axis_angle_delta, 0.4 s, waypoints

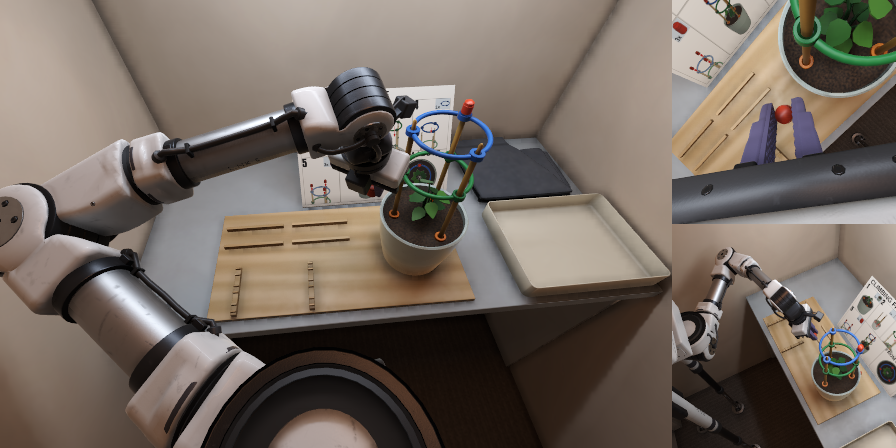R 632 -112 1074, 36 -21 -91, -57 -82 -4, 16. Camera 246 -8 1462, 62 -6 -78, -10 -100 0

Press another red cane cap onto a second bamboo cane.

position: -4.7 -7.4 13.1; rotation: -0.73 -0.04 -0.69 2.2; gripper: 0.0
